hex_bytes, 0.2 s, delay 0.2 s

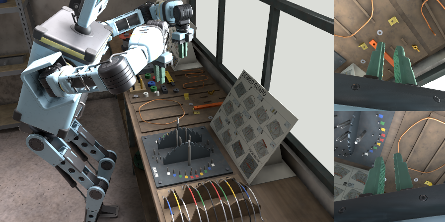R -51 597 1231, 1 100 0, -72 1 69, 16. L 56 615 1539, -1 100 0, 63 0 78, 16. Base. Camera 868, -2 52 85, 100 4 0

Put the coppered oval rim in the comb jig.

7A193D89980480363FDB878475E894804801946DAB800800800
